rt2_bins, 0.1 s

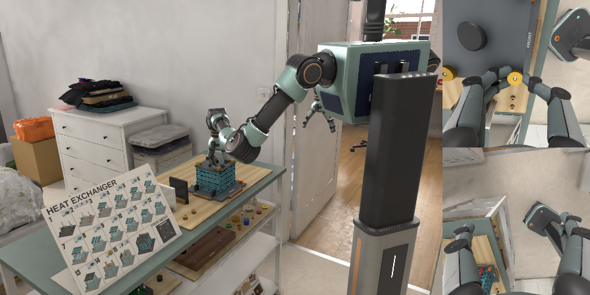R 583 -169 227, -1 0 -100, -83 -56 1, 126, tips 0 -80 143, 12 78 144, -12 79 144. L 439 428 154, 1 1 -100, -79 -61 -1, 15, tips 0 17 144, 12 -15 145, -12 -16 145. Base. Camera -940 847 759, 90 -28 -33, -31 -95 -3

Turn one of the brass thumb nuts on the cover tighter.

0 128 128 128 128 128 128 0 128 128 128 128 128 128 128 128 128 128 128 128 128 129 90 255 128 128 128 128 128 128 128 128 128 128 128 128
